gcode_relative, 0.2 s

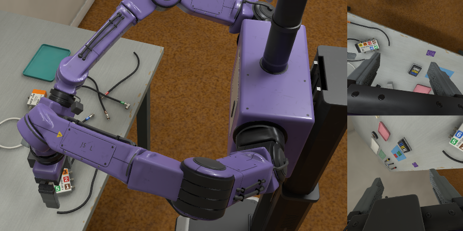R 623 153 1014, 27 77 -58, -51 -39 -77, 94. L 516 317 1118, 0 0 -100, 0 100 0, 94. Camera 231 833 2049, 4 -63 -78, -99 -11 4

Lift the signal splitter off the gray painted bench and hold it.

T1 G91 G1 X-8.1 Y-10.1 Z-27.8 A-5.7 B6.8 C-2.1 S94.0
